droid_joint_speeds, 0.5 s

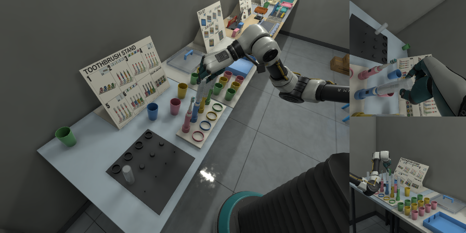R joints 29 48 110 53 -80 -19, 545 -403 254, 30 -19 -93, 84 52 17, 14, tips 15 26 124, 15 66 125, 7 45 63, -10 42 56, -22 42 51. Torso joints 341. Base. Camera 656 128 643, -2 -65 -76, -100 -6 8

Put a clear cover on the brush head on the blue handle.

[0.00, -0.01, -0.02, 0.00, 0.00, -0.01, 1.00, 0.000, 0.000, 0.000, 0.000, 0.000, 0.000, 0.000, 0.000, 0.000, 0.000, 0.000, 0.000, 0.000, 0.000, 0.000, 0.000, 0.000, 0.000, 0.000]
